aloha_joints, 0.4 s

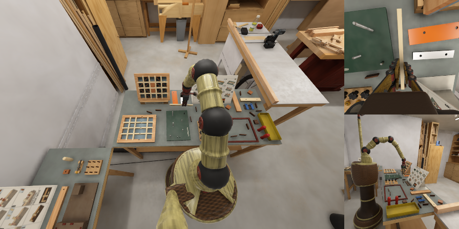R joints 8 45 25 79 0 31 -84, 670 -88 933, 1 0 -100, 97 -24 1, 11. Torso joints 413. Base. Camera 47 175 1887, 48 -11 -87, -22 -98 0
[0.138, 0.778, 0.431, 1.374, 0.002, 0.539, -1.469, 0.09, 0.413, 0.000, 0.000, 0.000]

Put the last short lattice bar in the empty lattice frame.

[0.019, 0.642, 0.445, 1.489, 0.025, 0.573, -1.106, 0.00, 0.413, 0.000, 0.000, 0.000]
